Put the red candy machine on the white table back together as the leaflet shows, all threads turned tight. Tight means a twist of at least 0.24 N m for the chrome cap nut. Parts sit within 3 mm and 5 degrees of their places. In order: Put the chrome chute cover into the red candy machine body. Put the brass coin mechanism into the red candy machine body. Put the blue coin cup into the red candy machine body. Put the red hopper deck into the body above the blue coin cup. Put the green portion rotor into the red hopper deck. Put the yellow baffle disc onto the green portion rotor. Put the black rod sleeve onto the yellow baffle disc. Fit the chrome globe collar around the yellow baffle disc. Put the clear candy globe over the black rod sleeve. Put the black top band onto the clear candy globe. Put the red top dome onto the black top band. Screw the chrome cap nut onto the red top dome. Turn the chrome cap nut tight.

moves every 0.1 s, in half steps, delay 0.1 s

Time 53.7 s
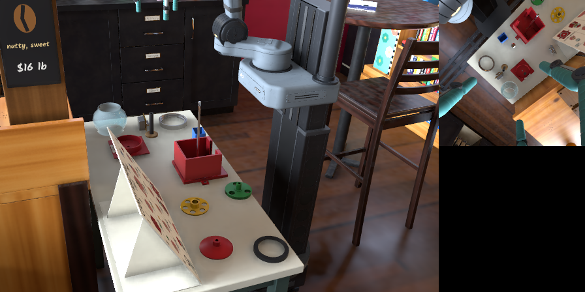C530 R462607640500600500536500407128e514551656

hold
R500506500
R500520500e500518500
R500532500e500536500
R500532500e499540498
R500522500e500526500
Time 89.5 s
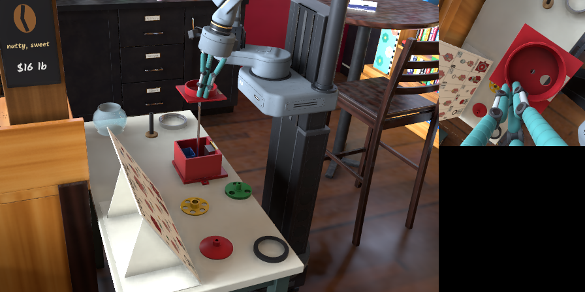C530 R499654587478598498487499599008e519560641

hold
R501498502500500500500
hold
hold
R497502500504500499500
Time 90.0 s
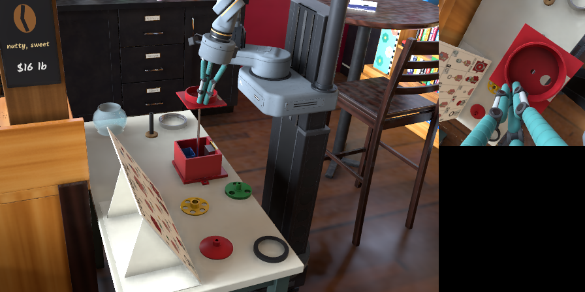C530 R499657587479598497487500599008e519560641

R494504499506500498500
R496506498
R497508500503500500500
R498510501
R498516501e502510493
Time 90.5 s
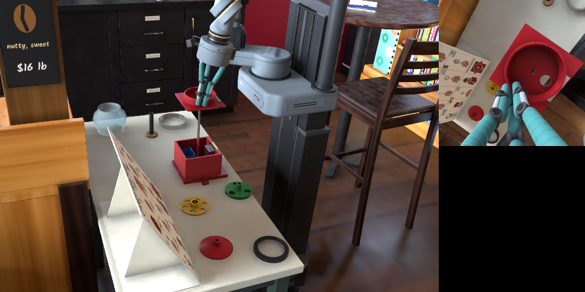C530 R498659586480598500487498599008e518560638

R500536500
R501554502
R500566500
R500570500
R500572503
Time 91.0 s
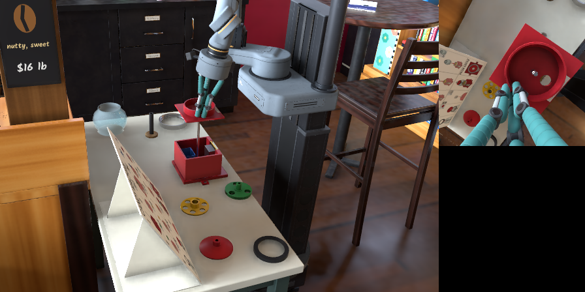C530 R498673586480598500487497599008e518565631

R500574503
R501574502
R501572502
R501570502e501544464
R500564503
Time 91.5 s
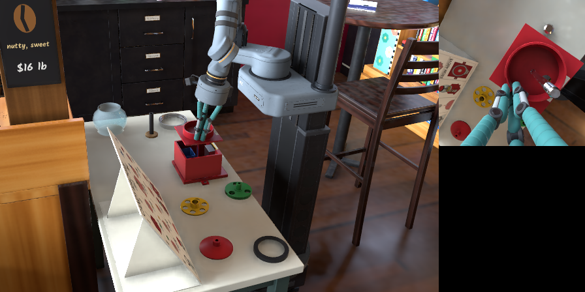C530 R498695586480598500487497599008e517575619

R500546503
R500526503
R500510503
hold
hold
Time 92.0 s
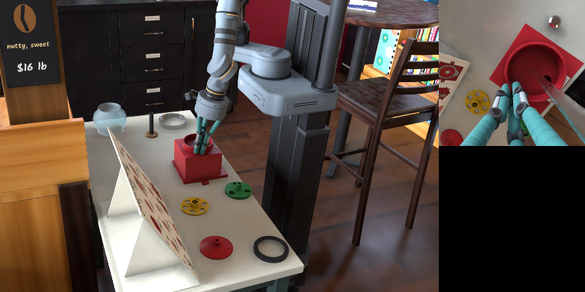C530 R499702586480598499486498599008e517579616

R500504503502500499510
hold
R500504503
hold
hold
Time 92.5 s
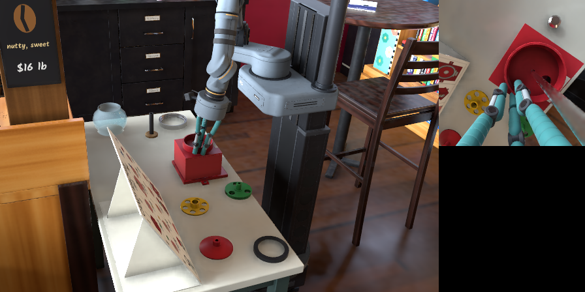C530 R499703587481598500486498599017e517580616

hold
R500482500
R502462499
R517460492500502500500
R537474482500504497516
R564496469500506493500
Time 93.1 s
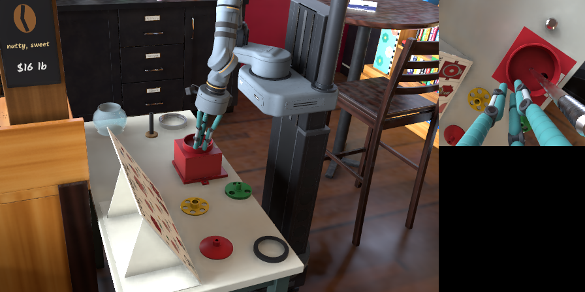C530 R501696586481598500488498599018e519575618

R587516459499510486500
R596532457499514483500
R596542457499514483500
R587556462499514483500
R573566467498512484500e523554455
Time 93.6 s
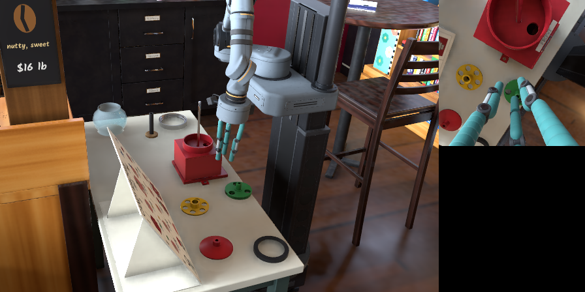C530 R527705574495600501499499600034e527582604

R544562479499508488500
R518550491
R505530496
hold
hold
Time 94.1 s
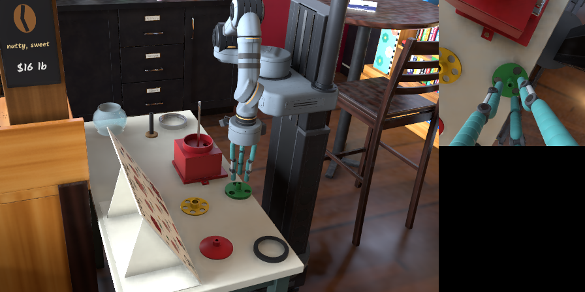C530 R533715571499600501503499600034e529591598

hold
R500512497497500500500
R500524493
R499532496499500498500
R499532498
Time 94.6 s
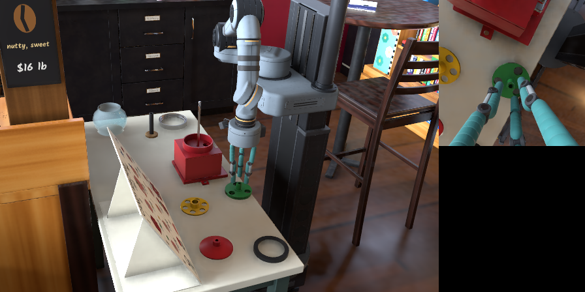C530 R533719570500600500503500600034e529594596

R500520500
hold
hold
R500500500500500500476
hold
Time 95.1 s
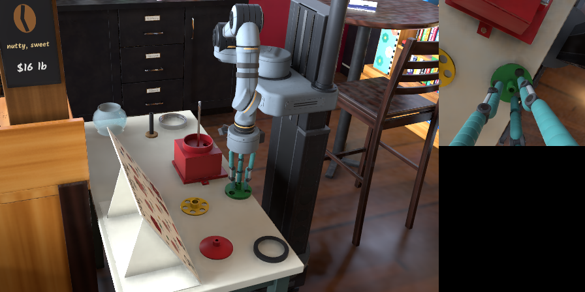C530 R533722570500600499503501600034e529596595

hold
hold
hold
hold
hold
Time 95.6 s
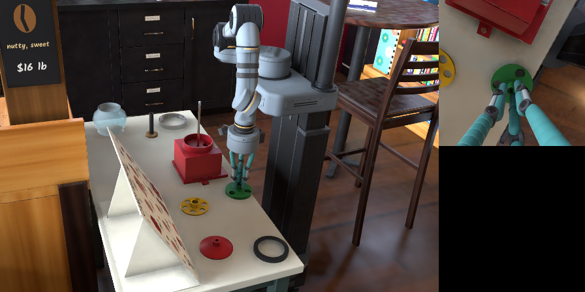C530 R533722570500600500503500600017e529596595

hold
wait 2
R500478500
R500452500
R498422501
R496402501500498500500
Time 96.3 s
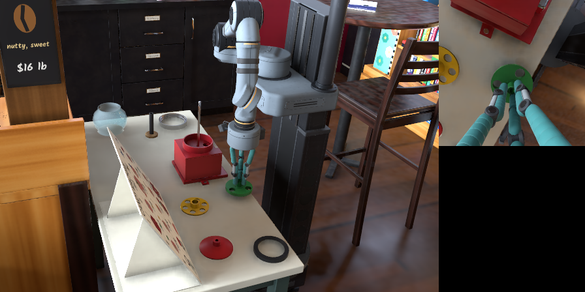C530 R532712570500600499503501600016e528588600

R493392500500496500500
R490388500503494500500
R486388498503494500500
R482390499e483452553
R474390502501496502500e482458556
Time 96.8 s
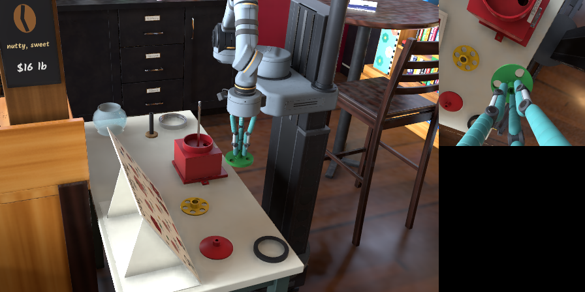C530 R529682570501600499499501600016e524570615

R465392504500494500500e479464551
R456396506502494499500e477470545
R446406511503494500500
R431420525501494502500
R422434539501494502500
